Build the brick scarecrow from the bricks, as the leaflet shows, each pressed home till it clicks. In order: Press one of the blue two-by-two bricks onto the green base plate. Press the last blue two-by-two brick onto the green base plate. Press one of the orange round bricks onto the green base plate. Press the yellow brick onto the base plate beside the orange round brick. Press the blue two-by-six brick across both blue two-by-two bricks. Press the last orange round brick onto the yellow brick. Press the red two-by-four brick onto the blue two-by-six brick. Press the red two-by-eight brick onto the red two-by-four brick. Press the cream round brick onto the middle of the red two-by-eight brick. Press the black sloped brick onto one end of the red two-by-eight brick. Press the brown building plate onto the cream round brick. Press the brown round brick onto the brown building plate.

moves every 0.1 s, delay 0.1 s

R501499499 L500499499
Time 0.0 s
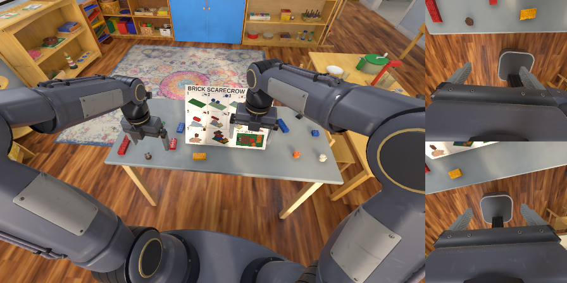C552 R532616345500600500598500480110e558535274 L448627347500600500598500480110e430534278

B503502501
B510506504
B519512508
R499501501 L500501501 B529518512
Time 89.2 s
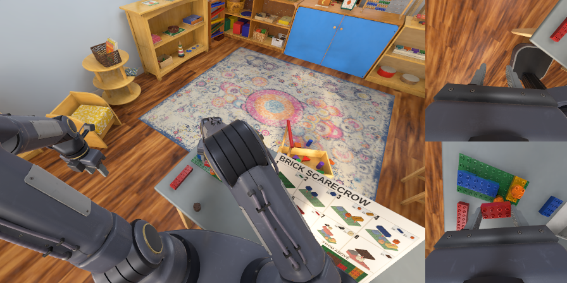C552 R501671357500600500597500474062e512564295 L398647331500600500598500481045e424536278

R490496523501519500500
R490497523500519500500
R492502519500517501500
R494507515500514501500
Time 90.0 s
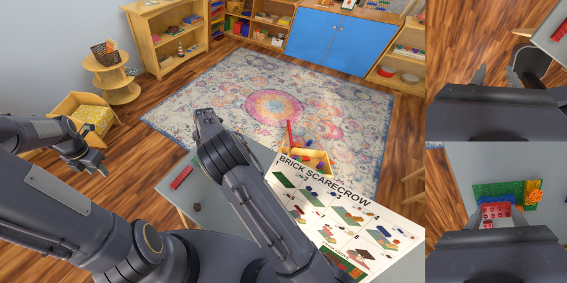C552 R495674370500600500579500439062e508578302 L398647331500600500598500481045e424536278

hold
hold
hold
R501502499
R501504499
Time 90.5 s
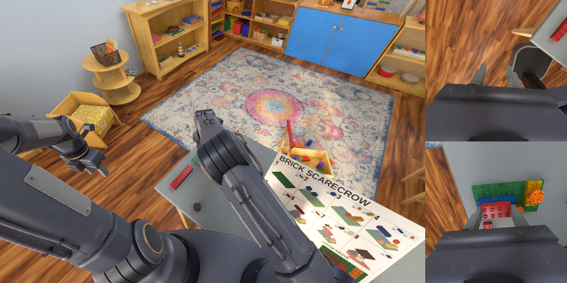C552 R495675370500600500580500439062e508578303 L398647331500600500598500481045e424536278

R501504499500501500500
R501503499
R501509498500500500500
R502515498
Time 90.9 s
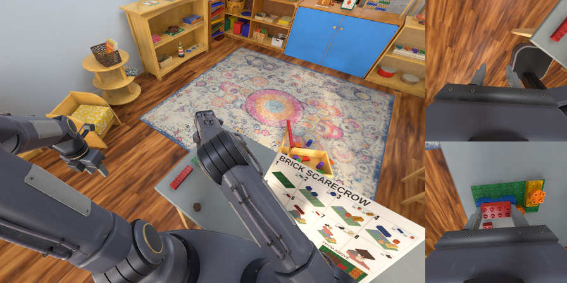C552 R495677371500600500579500439062e508579303 L398647331500600500598500481045e424536278

R502517498
hold
hold
R501506498
R501500499500500500511
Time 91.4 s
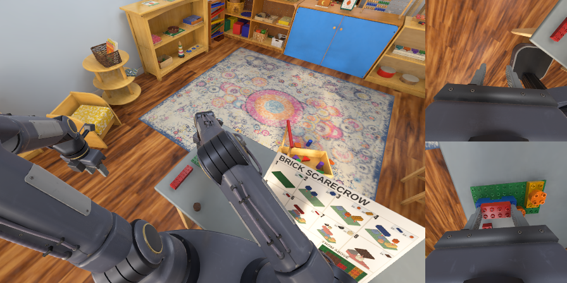C551 R495678371500600501579500439062e508580304 L398647331500600500598500481045e424536279

R501499499
hold
hold
hold
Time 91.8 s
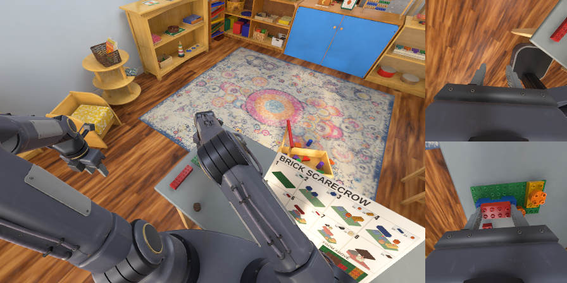C552 R495678371500600501579500439066e508580303 L398647331500600500598500481045e424536278

hold
R500497499
R500489499
R498480497e497492493
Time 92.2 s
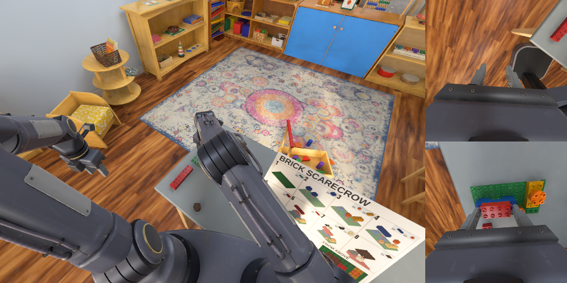C552 R495677370500600500579500439073e508580303 L398647331500600500598500481045e424536278

R487481488500499500500
R473488477500499500472
R462499469500498500500
R458508466500498500500
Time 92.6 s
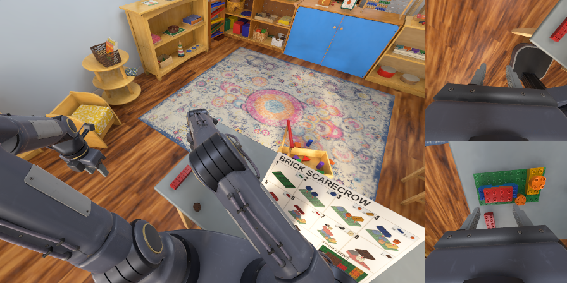C552 R487671364500600501580500440071e504575298 L398647331500600500598500481045e424536277

R458514465499498500500
R459515467 L501499499
R469516475500499500500
R481516484
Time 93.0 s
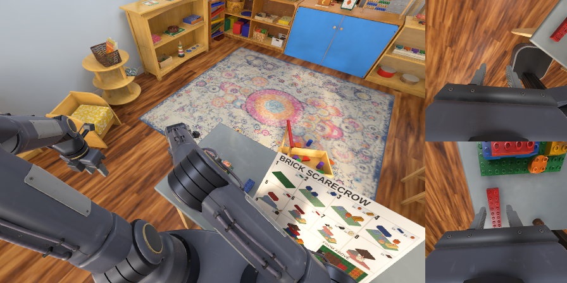C552 R470677351500600500581500442045e495577289 L398647331500600500598500481045e425536278

R492516492500499501500
R498513497
hold
R500501499
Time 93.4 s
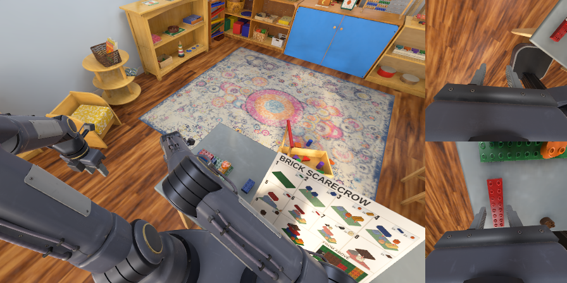C552 R466683348500600500582500443045e492581288 L398647331500600500598500481045e425536278

hold
hold
R502507498
R502513498
R502514498
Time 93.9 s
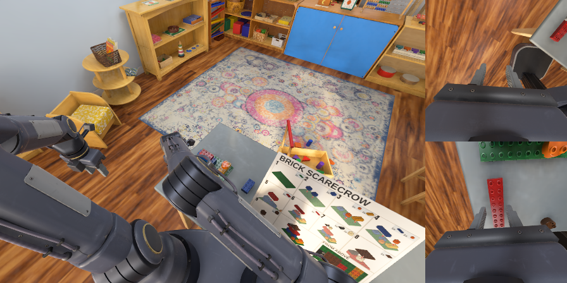C552 R466684348500600500582500443045e492581288 L398647331500600500598500481045e425536278

R501511499
R501506499
hold
hold
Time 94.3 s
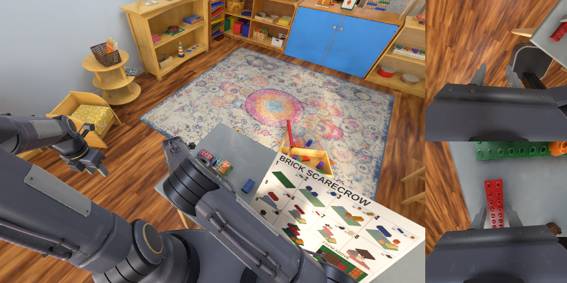C552 R466689348500600500582500443045e492584289 L398647331500600500598500481045e425536278

R500499499500500500471
hold
hold
hold
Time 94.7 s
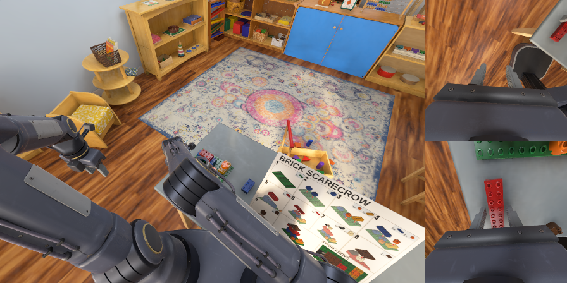C552 R466689348500600500582500443045e492584289 L398647331500600500598500481045e425536278

R501499499
hold
R501498499
R501491499e498497495
R501483499500498500500
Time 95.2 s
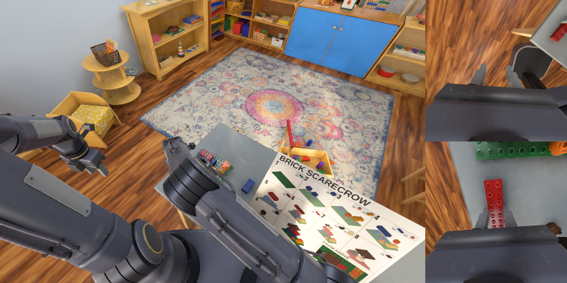C552 R466689348500600500582500443030e492584289 L398647331500600500598500481045e425536278

R503480501500492500500
R506481503500485500500
R510483506500482500500
R512485508500481500500
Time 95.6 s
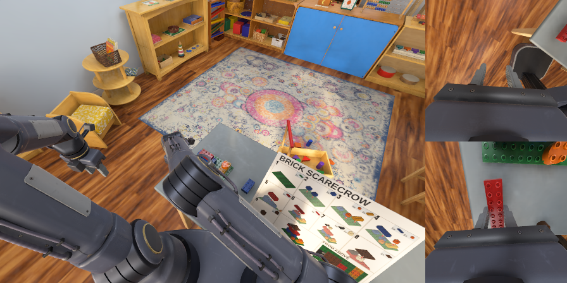C552 R467682349500600500588500452030e493580288 L398647331500600500598500481045e425536278

R513487510500480500500
R513488510500480500500
R514488510501481500500
R515489509501481500500
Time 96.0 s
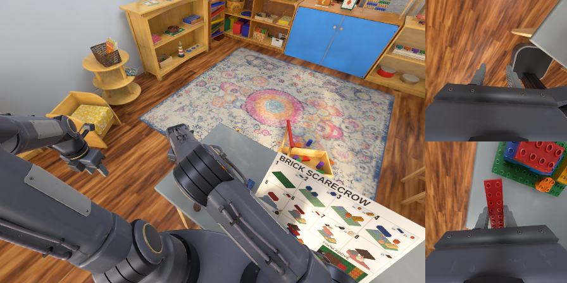C552 R472677353500600500598500479030e498576292 L398647331500600500598500481045e424536278

R515489510500481500500
R514490510500481499500
R514489511500481500500
R514490510500481500500
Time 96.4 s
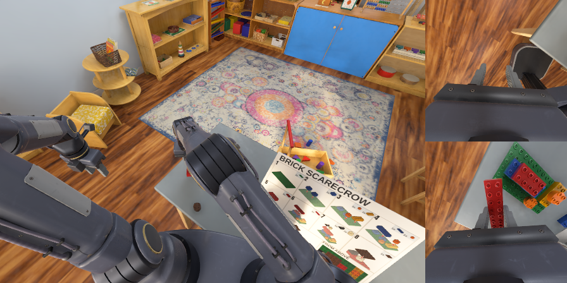C552 R478672357500600500600500507030e504572295 L398647331500600500598500481045e424536278

R515490510500481500500
R515489510500481500500
R515489510500481500500
R515489510500481500500e510498506
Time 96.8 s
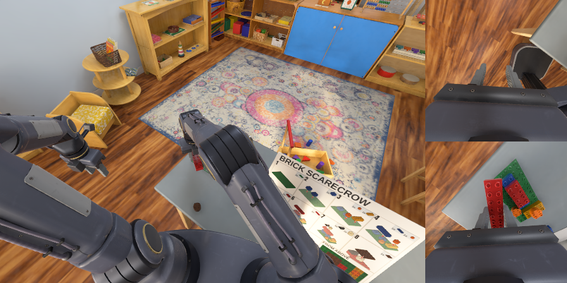C552 R484668362500600500594500535030e510570299 L398647331500600500598500481045e424536278

R515490510501481500500
R515492510501481500500
R515496511500481500500
R515499511500481500500
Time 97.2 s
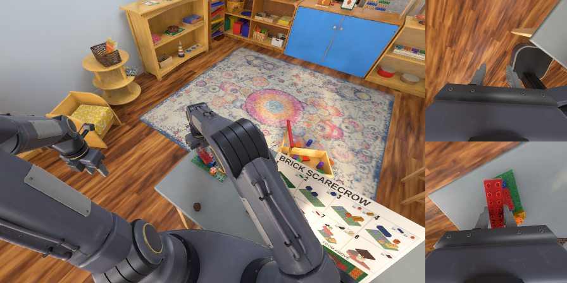C552 R490664367500600500580500559030e515569301 L398647331500600500598500481045e424536278

R512506508500483500500
R508512504500485500500
R503513501500491500500
R501511500
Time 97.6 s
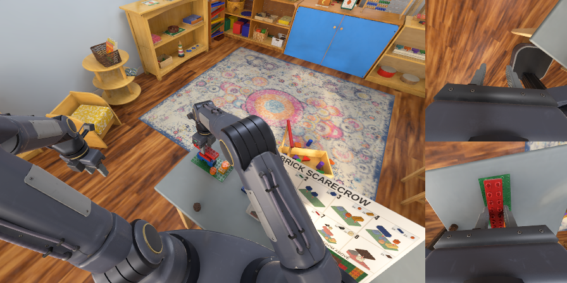C552 R495667370500600500563500578030e519571306 L398647331500600500598500481045e424536277

R500508499
R501505499
hold
hold
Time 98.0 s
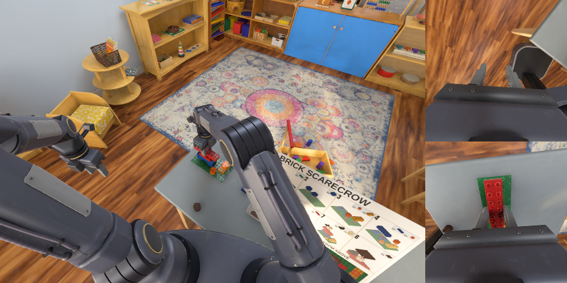C552 R495671371500600500561500580030e519573307 L398647330500600500598500481045e424536277

hold
R500502498
R501504498501500500500
R501504498
R501502499
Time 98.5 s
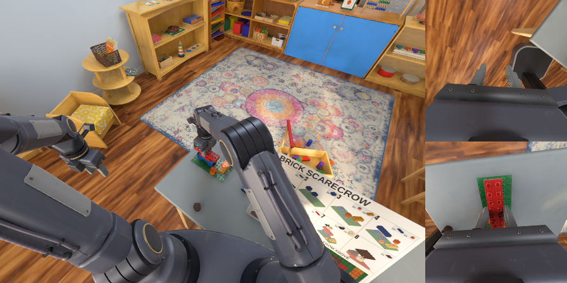C552 R495672370500600500561500579030e519573307 L398647330500600500598500481045e424536277

R501508498
R501514497
R501515497
hold
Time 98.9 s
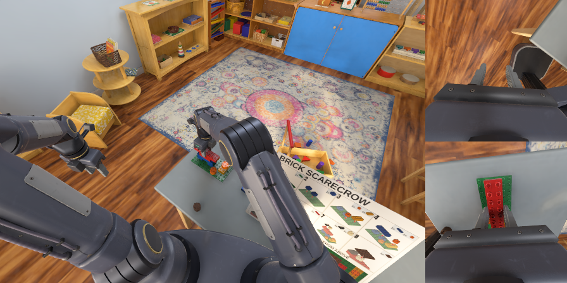C551 R495673371500600501561499579030e519573308 L398647331500600500598500481045e424536278

hold
R501506498
R501500498499500500511
R501499498
hold
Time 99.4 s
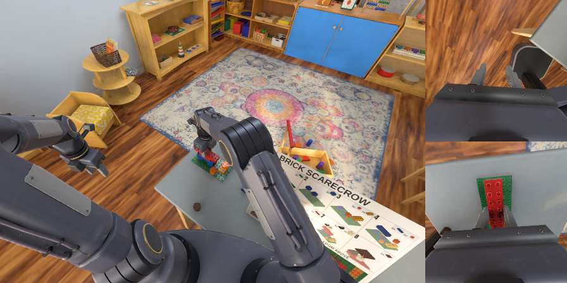C552 R495673371500600501561499579030e519573307 L398647331500600500598500481045e424536278

hold
hold
hold
R500497499
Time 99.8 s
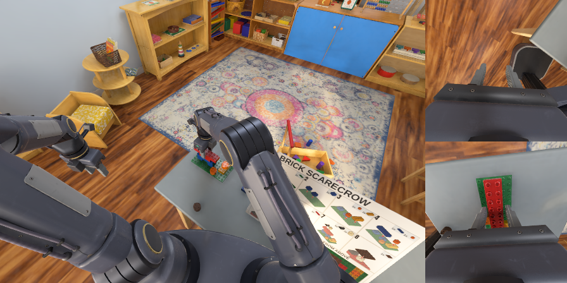C552 R495673370500600500561500579041e519573307 L398647331500600500598500481045e424536277

R500489499
R503480500
R518477500
R534481501500500500504
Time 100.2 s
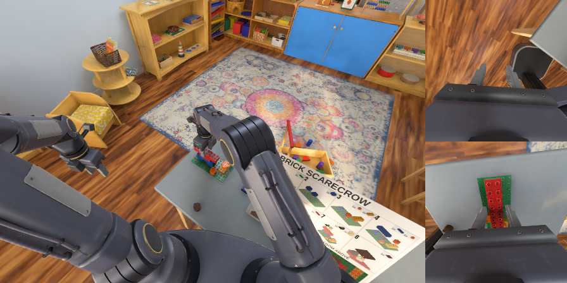C552 R495669370500600500561500579041e520571306 L398647330500600500598500481045e424536277

R548490502
R555497502e526488503
R559500501e527490504
R559501501e529492504
